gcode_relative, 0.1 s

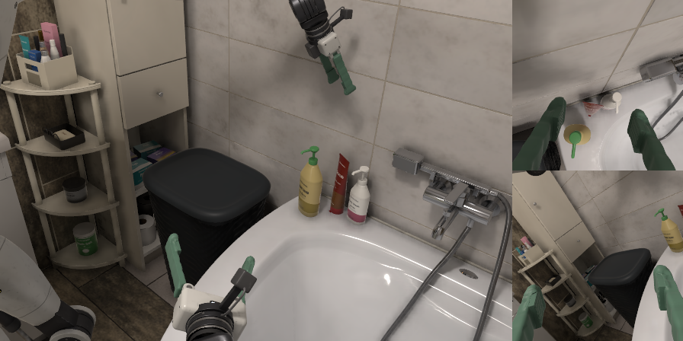R 431 -80 355, -1 100 -7, 93 -2 -38, 124. L 781 503 449, 48 15 -87, 29 -96 0, 73. Camera 451 -680 892, 8 85 -52, 100 -7 3

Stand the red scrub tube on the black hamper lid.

T1 G91 G1 X-0.1 Y0.2 Z-2.0
T2 G91 G1 X-0.1 Y0.5 Z-3.0
